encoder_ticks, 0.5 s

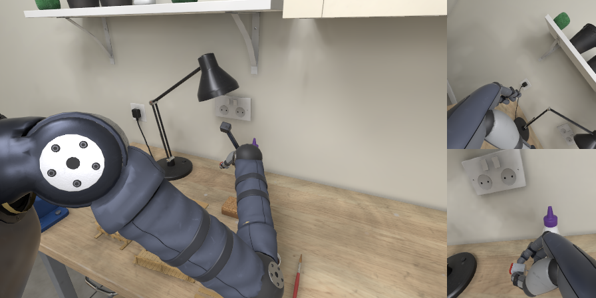R joints -18 38 37 105 50 -49 54, 474 -547 103, 62 41 -67, 54 -84 -1, 6, tips 15 33 124, 16 62 125, 6 45 62, -10 43 56, -22 42 51. L joints 27 17 -6 136 50 -76 92, 476 59 376, 13 -99 -10, -98 -15 16, 96, tips 15 12 123, 21 -106 124, 4 -106 125, -13 -107 122, -28 -104 102. Torso joints 775. Camera -262 -300 546, 85 -28 -45, -32 -95 -2
1838,2477,2465,3238,2616,1492,2663,6,15,33,124,16,62,125,6,45,62,-10,43,56,-22,42,51,2354,2237,1985,3599,2621,1181,3100,96,15,12,123,21,-106,124,4,-106,125,-13,-107,122,-28,-104,102,775

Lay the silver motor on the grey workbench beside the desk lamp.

1962,2407,2324,3102,2472,1591,2680,0,17,49,119,18,46,119,6,45,62,-11,43,56,-21,41,51,2354,2238,1985,3599,2622,1182,3099,96,15,12,123,21,-106,124,4,-106,125,-13,-107,122,-28,-104,102,775
